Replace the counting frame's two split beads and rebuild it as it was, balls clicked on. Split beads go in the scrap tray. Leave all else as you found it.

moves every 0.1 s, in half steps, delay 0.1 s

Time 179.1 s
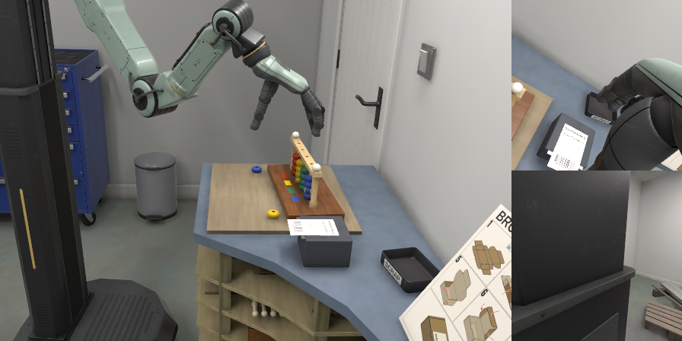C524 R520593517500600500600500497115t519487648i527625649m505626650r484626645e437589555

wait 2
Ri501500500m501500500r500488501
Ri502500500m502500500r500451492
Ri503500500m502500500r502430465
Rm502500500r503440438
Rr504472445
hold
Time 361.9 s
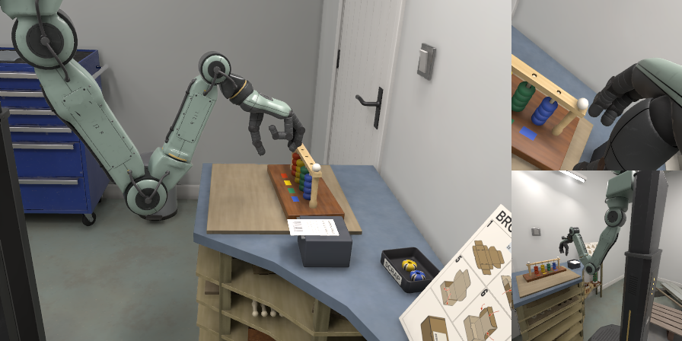C524 R517616543517599503597483515060t519517649i531596650m508596650r487548580e436638515

hold
hold
hold
hold
hold
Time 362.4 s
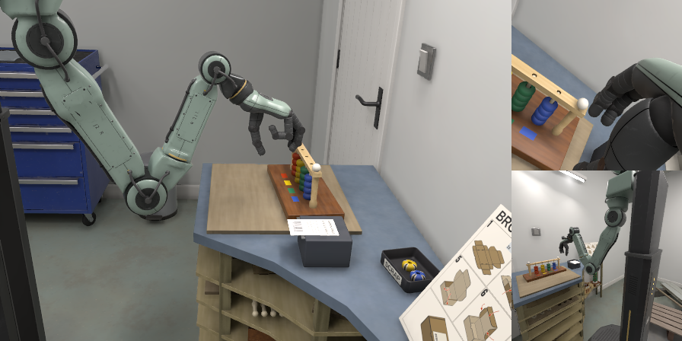C524 R517616543517599503597483515060t519517649i531596650m508596650r487548580e436638515

hold
hold
hold
hold
hold
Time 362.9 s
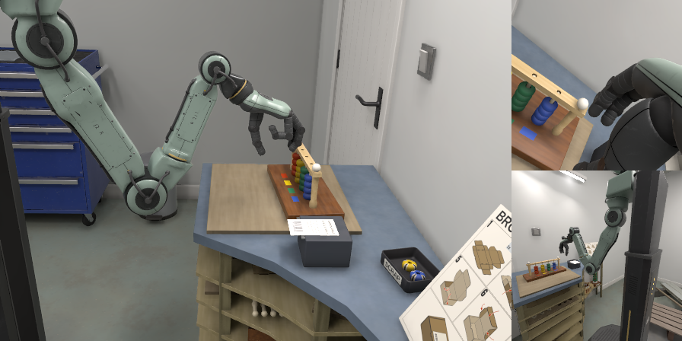C524 R516616543517599503597483515060t519517649i531596650m508596650r487548580e436638515

done
